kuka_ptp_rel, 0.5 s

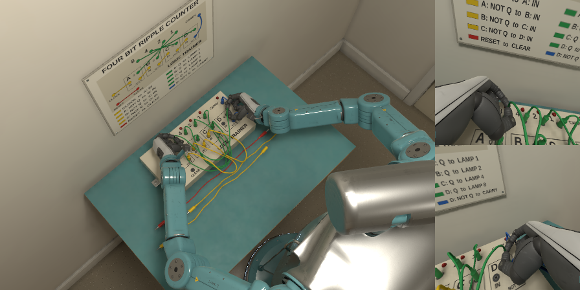R joints 49 34 -70 90 -1 -48 136, 610 -129 75, 47 61 -64, 76 -65 -5, 0, tips 19 38 106, 21 54 109, 7 45 63. L joints 54 22 -61 65 37 -29 86, 656 65 79, 20 -74 -64, -93 -34 11, 0, tips 16 -38 105, 19 -54 109, 7 -45 63. Torso joints 339. Base. Camera 151 345 1387, 27 -26 -93, -69 -73 0

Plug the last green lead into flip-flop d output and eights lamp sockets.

R: PTP_REL {A1 11.13, A2 -2.76, A3 -7.19, A4 -1.62, A5 17.06, A6 -12.99, A7 -16.65}
R: GRIP(6.5)
R: SET_thumb({thumb_x -0.9, thumb_y -11.8, thumb_z 3.4})
R: SET_index({index_x -2.9, index_y 16.3, index_z 3.3})
R: SET_middle({middle_x 0.0, middle_y -1.7, middle_z 11.2})
L: PTP_REL {A1 7.38, A2 -2.94, A3 -5.51, A4 -0.63, A5 -2.35, A6 -15.27, A7 -5.21}
L: GRIP(6.4)
L: SET_thumb({thumb_x -0.4, thumb_y 11.2, thumb_z 3.0})
L: SET_index({index_x -2.6, index_y -14.9, index_z 3.0})
L: SET_middle({middle_x 0.1, middle_y 0.9, middle_z 8.0})
